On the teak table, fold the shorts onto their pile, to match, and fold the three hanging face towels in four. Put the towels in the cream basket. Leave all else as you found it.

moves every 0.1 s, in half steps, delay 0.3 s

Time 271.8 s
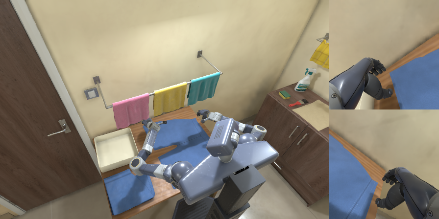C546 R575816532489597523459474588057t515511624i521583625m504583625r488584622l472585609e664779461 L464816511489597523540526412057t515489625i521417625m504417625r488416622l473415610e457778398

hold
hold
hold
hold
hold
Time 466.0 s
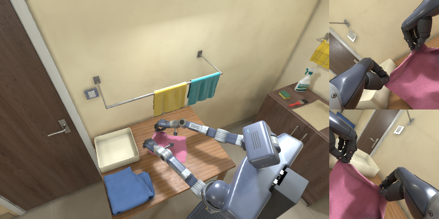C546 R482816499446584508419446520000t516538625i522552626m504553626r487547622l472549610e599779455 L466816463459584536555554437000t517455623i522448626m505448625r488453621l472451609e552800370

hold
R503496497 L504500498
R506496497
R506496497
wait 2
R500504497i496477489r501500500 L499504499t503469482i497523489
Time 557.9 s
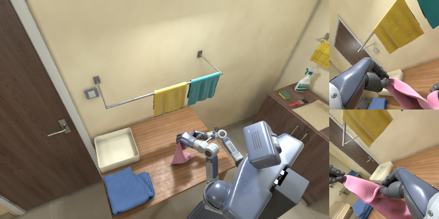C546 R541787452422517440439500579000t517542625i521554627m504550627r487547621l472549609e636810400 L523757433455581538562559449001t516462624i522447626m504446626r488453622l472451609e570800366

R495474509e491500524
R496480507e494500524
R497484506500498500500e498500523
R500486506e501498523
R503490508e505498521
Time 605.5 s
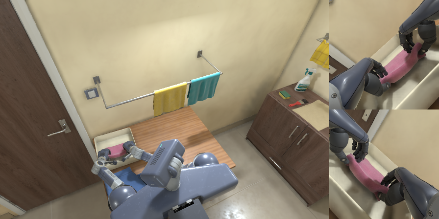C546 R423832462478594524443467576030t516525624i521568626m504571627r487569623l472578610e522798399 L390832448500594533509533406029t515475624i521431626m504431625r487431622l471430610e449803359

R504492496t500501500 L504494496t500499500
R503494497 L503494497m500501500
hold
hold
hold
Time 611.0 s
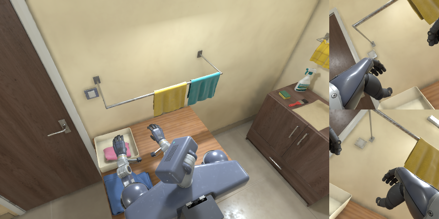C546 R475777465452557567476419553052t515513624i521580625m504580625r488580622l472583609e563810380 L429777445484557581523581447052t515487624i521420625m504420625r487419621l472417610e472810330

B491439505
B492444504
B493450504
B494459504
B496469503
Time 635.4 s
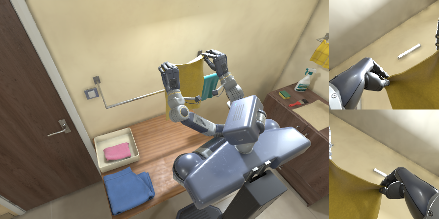C546 R547627467442503581498400503000t516542625i522553626m502549626r488547622l473549609e608712464 L502627445473503596501600497000t515464626i522450626m502451626r488453622l473451609e573697400

hold
hold
hold
hold
hold
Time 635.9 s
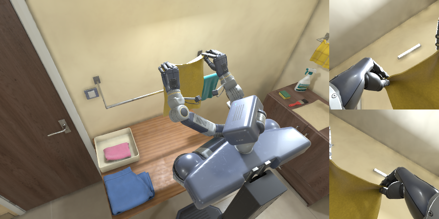C546 R547627467442503581498400503000t516542625i522553626m502549626r488547622l473549609e608712464 L502627445473503596501600497000t515464626i522450626m502451626r488453622l473451609e573697400

hold
hold
hold
B498497505
B495488519
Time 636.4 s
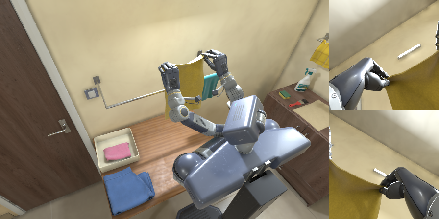C546 R547627467442503581498400503000t516542625i522553626m502549626r488547622l473549609e608712464 L502627445473503596501600497000t515464626i522450626m502451626r488453622l473451609e573697400

B490475536
B486465551
B484459560
B484456564
B484458561
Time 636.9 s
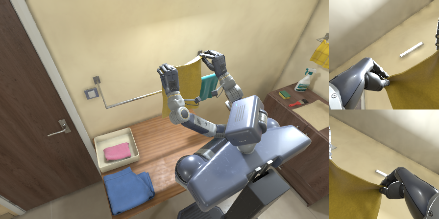C546 R544627465437504578498400503000t516542625i522553626m502549626r488547622l473549609e608712466 L500627440467503594502600497000t515464626i522450626m502451626r488453622l473451609e576697400

B486464553
B490474539
B495486522
hold
hold
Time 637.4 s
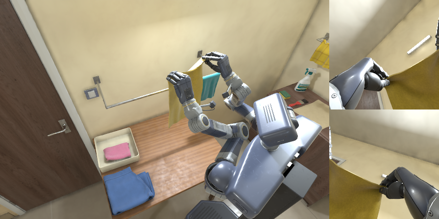C546 R547627459422503562498400502000t516542625i522553626m502549626r488547622l473549609e605712472 L509626425447503585501600497000t515464626i522450626m502451627r488453622l473451609e588697401

hold
L507498496
hold
hold
hold
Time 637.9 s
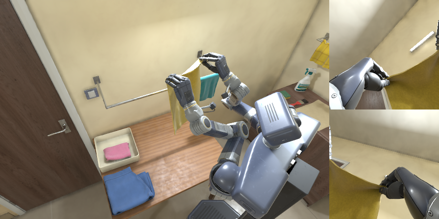C546 R543627457419504559497400502000t516542625i522553626m502549626r488547622l473549609e603712474 L506627422444503583502600498000t515464626i522450626m502451627r488453622l473451609e590697402

hold
hold
hold
hold
R504502496 L504502496
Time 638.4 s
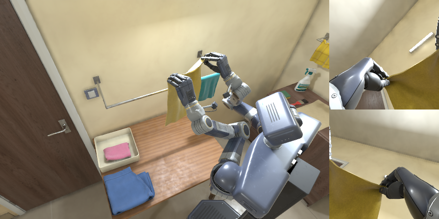C546 R545627458419503559498400502000t516542625i522553626m502549626r488547622l473549609e604712474 L508627423444503583502600497000t515464626i522450626m502451627r488453622l473451609e590697402

R504512496e500516500 L503512497e499514501
R503524497e500528500 L501526496e499528501
R500536497e500540500 L500538497e499538501
R498546496e501550499 L498546496e499548501
R498550496e504554498 L500550497e497552500
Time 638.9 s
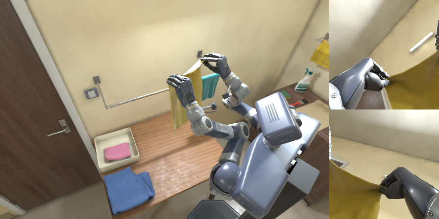C546 R545628457419503559498400502000t516542625i522553626m502549626r488547622l473549609e604713474 L508628422444503583502600497000t515464626i522450626m502451627r488453622l473451609e590698402

R501540496e503544500 L501540496e497544500
R501536496e500540500 L501536496e499538501
R501538496e500542500 L501538496e499538501
R501540496e500544500 L501540496e499542501
R500542497e500546500 L500542497e499544501
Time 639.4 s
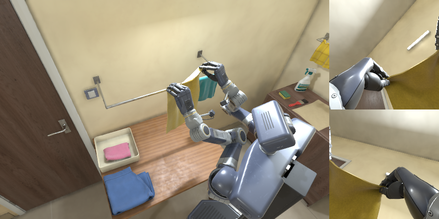C546 R544640458419503559498400502000t516542625i522553626m502549626r488547622l473549609e604725474 L508640423444503583502600497000t515464626i522450626m502451627r488453622l473451609e590710402

R500544497e500548500 L500544497e499546501
R501544496e500546500 L500544497e499546501
R501542496e500546500 L501544496e499546501
R501542496e500546500 L501544496e499544501
R500540494e500544500 L501540496e499542501
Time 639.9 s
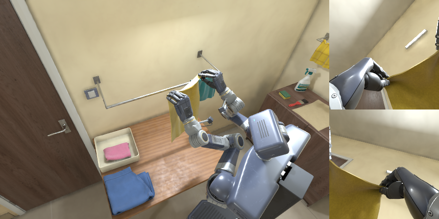C546 R545652458419503559498400502000t516542625i522553626m502549626r488547622l473549609e604737473 L508652423444503583502600497000t515464626i522450626m502451627r488453622l473451609e590722402

R500534494e500536500 L500532494e499534501
R500522497e499524501 L500522494e497522500
R500508497
hold
L501498496
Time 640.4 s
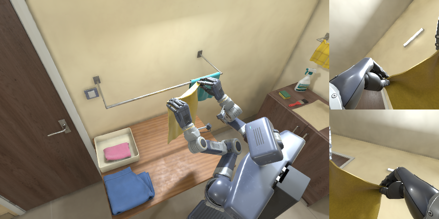C546 R545663457419503559498400502000t516542625i522553626m502549626r488547622l473549609e604748473 L508663422444503583502600497000t515464626i522450626m502451627r488453622l473451609e590733402

hold
hold
hold
hold
hold
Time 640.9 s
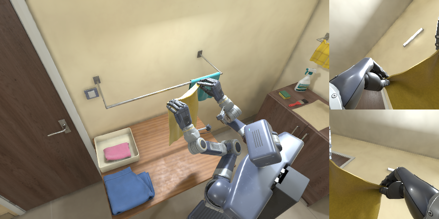C546 R545664457419503559498400502000t516542625i522553626m502549626r488547622l473549609e603749474 L508664422444503583502600497000t515464626i522450626m502451627r488453622l473451609e590734402

hold
hold
hold
hold
hold
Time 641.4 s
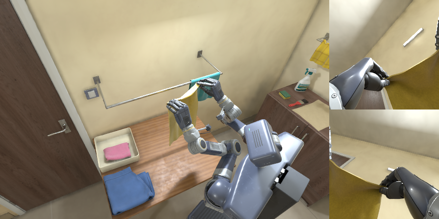C546 R544664458419503559498400502000t516542625i522553626m502549626r488547622l473549609e603749474 L508664422444503583502600497000t515464626i522450626m502451627r488453622l473451609e590734402

hold
hold
hold
hold
hold
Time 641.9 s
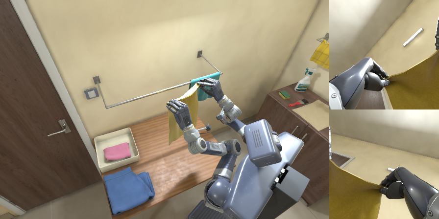C546 R545664458419503559498400502000t516542625i522553626m502549626r488547622l473549609e603749474 L508664422444503583502600497000t515464626i522450626m502451627r488453622l473451609e590734402

hold
hold
hold
hold
hold
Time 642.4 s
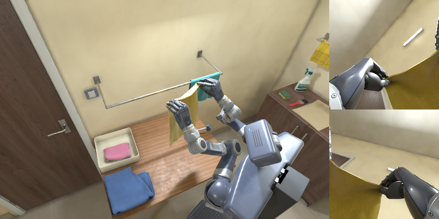C546 R545664458419503559498400502000t516542625i522553626m502549626r488547622l473549609e604749474 L508664422444503583502600497000t515464626i522450626m502451627r488453622l473451609e590734402

hold
hold
R501504499499500499500 L501506496499500499500
R501512499497498494500 L503514497497498494500
R501524501494496492500 L507524498494496492500
R503536506491494489500 L511534500491494489500
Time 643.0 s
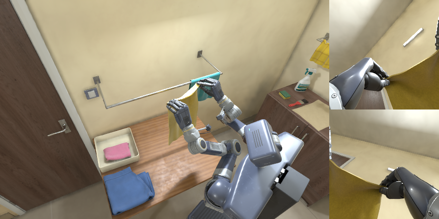C546 R545664458419503559498400502000t516542625i522553626m502549626r488547622l473549609e604749474 L508664422444503583502600497000t515464626i522450626m502451627r488453622l473451609e590734402

R502550510488492483500 L516550501487492482500
R499558513485490478500 L518560501485490478500
R500564514484490476500e531526505 L518564501484488476500e550530462
R500566514484490476500e535528503 L516566501484488476500e541536465
R500568514482488475500e533530501 L514568502484490476500e530542468
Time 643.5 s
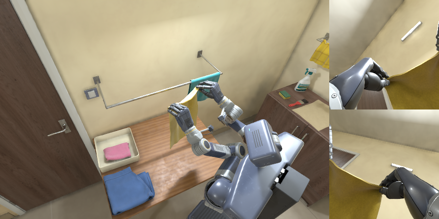C546 R544673459418515555488401509000t516543625i522553626m502548626r488547622l473549609e607753474 L510673423441515580512599491000t515464626i522450626m502451626r488453622l473451609e598738398

R499566513482488475500e530530498 L514568502484490476500e518548475
R498566514484490476500e528530496 L516568501482488475500e511548477
R498566514484490476500e528528496 L517566502482488475500e508544480
R498568514484490476500 L516568504482490475500e502538483
R499568516482490475500 L514568502482490475500e508526480
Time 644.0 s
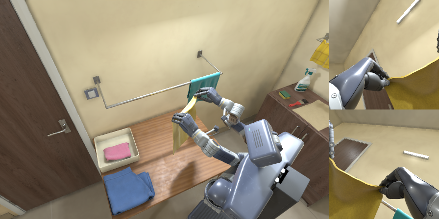C546 R545692464419541542465409521000t516543625i522553626m502548626r488547622l473549609e615761474 L514692424440539570534591479000t515464626i522450626m502451626r488453622l473451609e608749388

R496568516482488475500 L514568502484488476500e515520473
R498566514484488476500 L514568502484488476500e516516474
R498564514484490476500 L514566502484490476500e511510480
R498562514485490478500 L514564502482490478500e507508484
R497554511485492481500 L511556503485492481500e507506487
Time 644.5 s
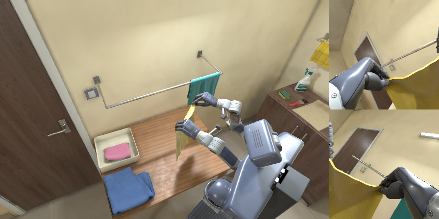C546 R544712468427564526443423530000t516543625i522553627m502548626r488547622l473549609e622769472 L519712425445562556557577470000t515464626i522450625m502452626r488453622l473451609e611759382

R497544509488494483500 L508544500488494483500
R499528504494496489500 L506528500493496487500
R499516501497498494500 L504516498496496493500
R500508497 L503508497
R500502497499500499500
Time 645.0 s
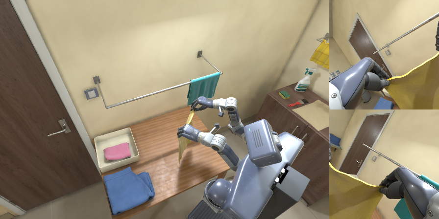C546 R544729472439579510428440534000t516543625i522554627m502548626r488547622l473549609e626774470 L522729426454578542572560466000t515464626i522451625m502452626r488453622l473451609e613762377

hold
hold
hold
hold
hold
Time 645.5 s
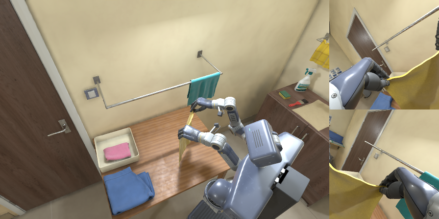C546 R544731472441581508426443535000t516543625i522554627m502548626r488547622l473549609e627775470 L523731426456581539575557466000t515464626i522451625m502452626r488453622l473451609e613762377

hold
hold
hold
hold
hold
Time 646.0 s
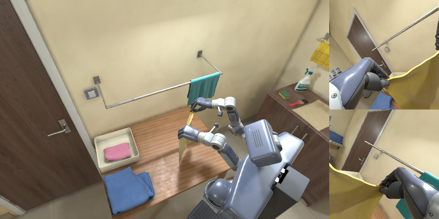C546 R544731472441581508426443535000t516543625i522554627m502548626r488547622l473549609e627775470 L523731426456581539575557466000t515464626i522451625m502452626r488453622l473451609e613762377

hold
hold
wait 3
Le482514513
L498498496e455538527
R500498497 Le437548534
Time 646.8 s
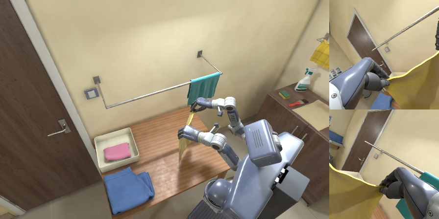C546 R544731472441581508426443535000t516543625i522554627m502548626r488547622l473549609e627775470 L523731426456581539575557466000t515464626i522451625m502452626r488453622l473451609e613762377

Le432546534
Le429542532
Le426536529
Le426530526
Le427524522
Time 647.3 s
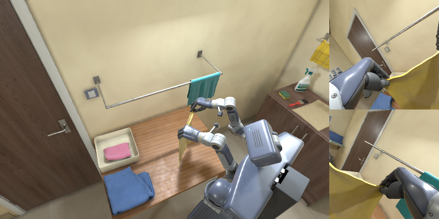C546 R544731472441581508426443535000t516543625i522554627m502548626r488547622l473549609e626775470 L523731426455581539575558466000t515464626i522451625m502452626r488453622l473451609e602771383

L500500497e449514516
Le480504506
hold
hold
hold
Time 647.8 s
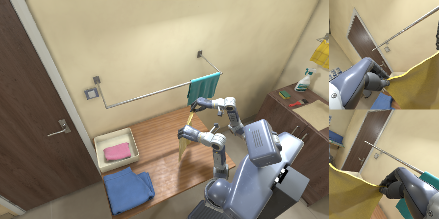C546 R544731472441581508426443535000t516543625i522554627m502548626r488547622l473549609e627775470 L523731426455581539575558466000t515464626i522451625m502452626r488453622l473451609e583779389

hold
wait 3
R503504494 L504504496
R507510493 L507512493
R510522493 L510522490
R511532491501498499500 L511532491500502500500
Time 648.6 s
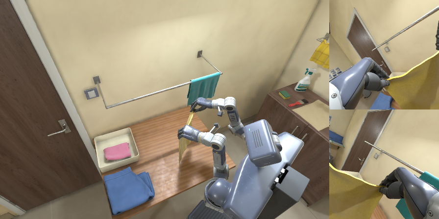C546 R544731472441581508426443535000t516543625i522554627m502548626r488547622l473549609e627775470 L523731426456581539575557466000t515464626i522451625m502452626r488453622l473451609e583779389

R510540490 L510542493
R504544493 L505546494
R492544500 L493544499
R480540506 L479538505
R464536512 L462534514
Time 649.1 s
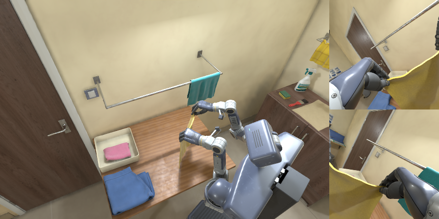C546 R546738471442581508425443534000t516543625i522554627m502548626r488547622l473549609e630782465 L525738425456581540574558466000t515464626i522451625m502452626r488453622l473451609e583787382

R451532520t504537479 L451532520
R445530523 L447532521
R448532520 L450532521501500499500
R452534518 L454534520
R457534517 L455536515
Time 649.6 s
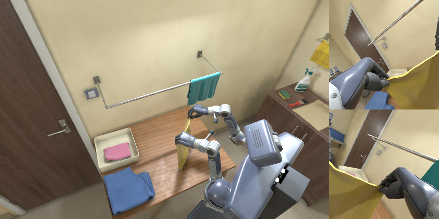C546 R539749474442581507425443534000t516543625i522554627m502548626r488547622l473549609e629789458 L518749428456581539574557466000t515464626i522451625m502452626r488453622l473451609e576795375

R455536515501500501500 L454538517
R452538518e491504495 L454538520
R451538520 L454538520
R452536521 L452538518
R452538518 L451538520
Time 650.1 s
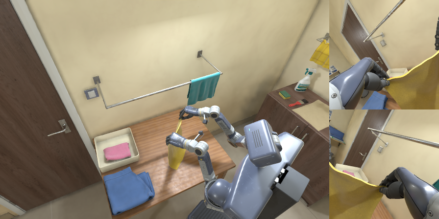C546 R526759480442581508425443533000t516543625i522554627m502548626r488547622l473549609e625791456 L505759434457581539575557466000t515464626i522451625m502452626r488453622l473451609e570799371

R452538518 L454538520
R455540518 L455540518
R455540518 L455542518e493502499
R458540518 L457542517
R461542515 L462542517
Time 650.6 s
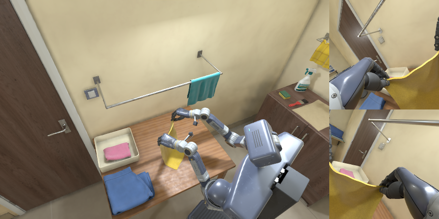C546 R512770487442581507425443533000t516543625i522554627m502548626r488547622l473549609e621791455 L492770441457581540575557466000t515464626i522451625m502452626r488453622l473451609e565801368

R465542514 L465542514
R469542512 L469542512
R473544511 L472544509
R479546508 L478546509
R485546505 L485548505
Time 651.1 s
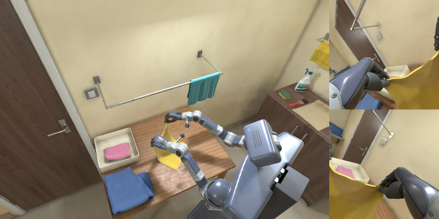C546 R501782492442581507425443533000t516543625i522554627m502548626r488547622l473549609e616789455 L480782446457581540575557466000t515464626i522451625m502452626r488453622l473451609e563802367

R490546502 L490548502
R500550500 L499550499
R507554496e513510493 L507554496
R517552491 L518550492
R525546488 L525544488
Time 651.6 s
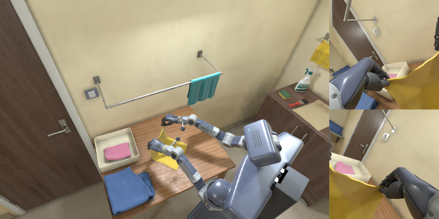C546 R495795494442581508425443533000t516543625i522554627m502548626r488547622l473549609e614790453 L474795448457581540575557466000t515464626i522451625m502452626r488453622l473451609e561803364

R533538482 L535540483
R540532480 L539536479
R546530478 L546530478
R552528475 L552528475
R553528476 L553528473
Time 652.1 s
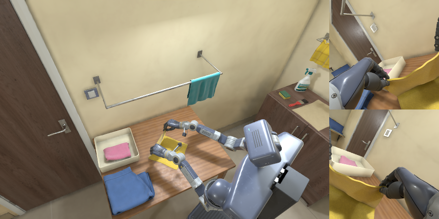C546 R500808492441581508425443534000t516543625i522554627m502548626r488547622l473549609e620795449 L479808446456581540575557466000t515464626i522451625m502452626r488453622l473451609e563807354

R552528475 L552528475
R547530476 L549532477
R545532479 L545532479
R543534480 L543534480
R542534479 L540532480
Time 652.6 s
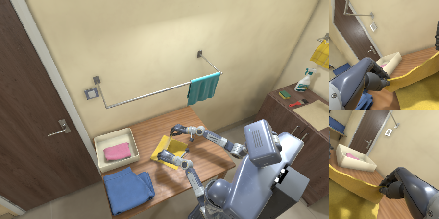C546 R514816486441581508425442534000t516543625i522554627m502548626r488547622l473549609e630803437 L493817440456581540575557466000t515464626i522451625m502452626r488453622l473451609e562810338

R535528483 L536530482
R527522487 L529524486
R518514490 L520516491
R511508494 L511508494
R506504497 L506502497
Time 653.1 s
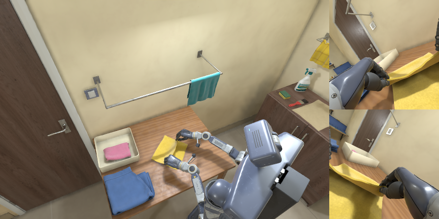C546 R525825481441581508425442534000t516543625i522554627m502548626r488547622l473549609e636808424 L504825435456581540575557466000t515464626i522451625m502452626r488453622l473451609e558810327

hold
hold
L500500497
hold
R501498499
